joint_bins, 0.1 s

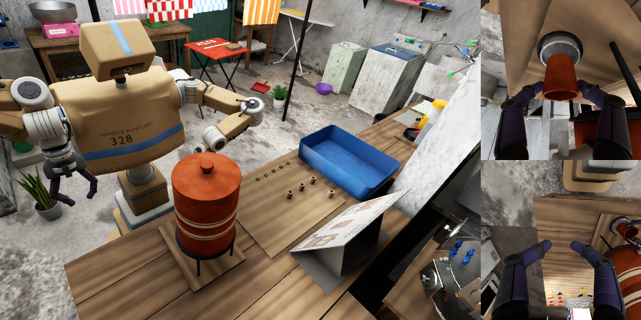R joints 153 38 -114 127 -74 40 86, 311 -256 305, 12 0 -99, 0 100 0, 30, tips 0 -23 146, 0 23 146. L joints 92 29 -105 121 -44 -24 23, 377 45 93, 30 -51 -81, 86 51 0, 49, tips 0 33 146, 0 -33 146. Torso joints 481. Base. Camera 948 -236 907, -56 51 -65, 62 78 9

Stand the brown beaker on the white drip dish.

128 128 128 128 128 128 128 61 128 128 128 128 128 128 128 129 128 128 128 128 127 69 128 128 128 128 128 128 128 128 128 128
